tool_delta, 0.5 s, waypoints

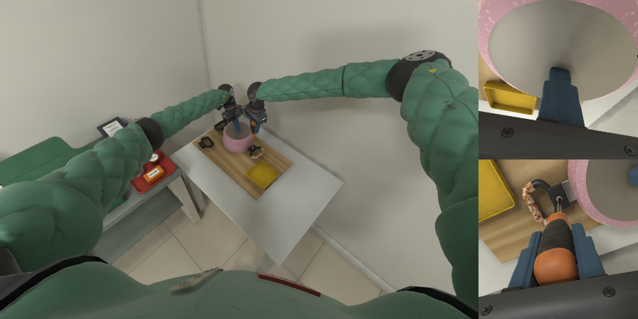R 76 711 707, 0 100 0, -56 0 83, 29. L -7 796 790, 30 91 -30, 71 0 70, 0. Base. Head 5 53. Camera 1661, 0 81 59, 100 0 0

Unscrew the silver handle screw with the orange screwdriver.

R497500502500500378471 L502499508500500500500 B500500500 E500500
